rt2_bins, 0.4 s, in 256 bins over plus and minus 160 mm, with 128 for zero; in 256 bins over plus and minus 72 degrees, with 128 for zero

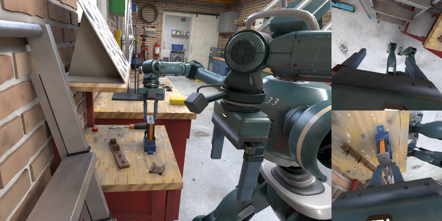R 427 -242 136, 0 34 -94, -100 0 0, 28. L 320 266 227, 0 0 -100, 0 -100 0, 110. Base. Camera 491 575 444, -15 -94 -32, -99 13 6

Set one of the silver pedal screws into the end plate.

0 128 128 128 128 128 128 163 128 128 128 128 128 128 0 128 128 128
